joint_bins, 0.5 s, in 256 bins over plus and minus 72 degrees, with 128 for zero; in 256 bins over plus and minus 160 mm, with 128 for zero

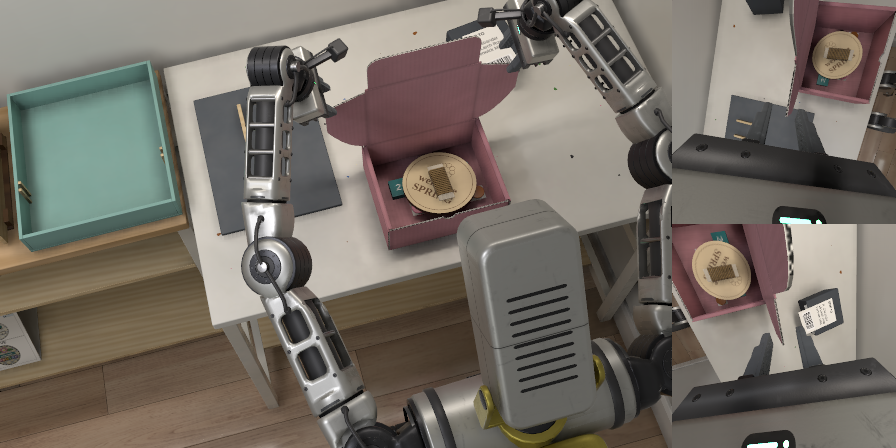R joints 109 23 -79 45 -90 98 -65, 616 -204 266, 26 13 -96, 97 -3 26, 34. L joints 104 14 -67 35 -88 95 -70, 630 121 265, 22 -39 -89, -97 4 -25, 34. Torso joints 276. Base. Camera -169 256 1446, 43 -7 -90, -28 -96 -6

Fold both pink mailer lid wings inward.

122 137 128 146 128 123 137 64 117 140 128 154 128 122 138 62 128 128 128 128
